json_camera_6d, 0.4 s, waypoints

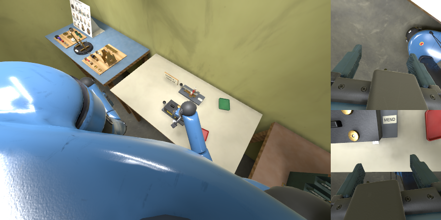R 101 67 740, -4 33 94, 84 53 -15, 94. L -451 -56 839, 0 43 90, 93 34 -16, 94. Base. Camera 855, 0 -43 -90
{"right": {"position": [0.101, 0.067, 0.740], "rotation": [0.549, -0.782, 0.294, 0.835, 0.529, -0.151], "gripper": 0.094}, "left": {"position": [-0.451, -0.056, 0.839], "rotation": [0.375, -0.836, 0.400, 0.927, 0.338, -0.162], "gripper": 0.094}, "base": [0.000, 0.000, 0.000]}

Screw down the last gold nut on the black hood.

{"done": true}
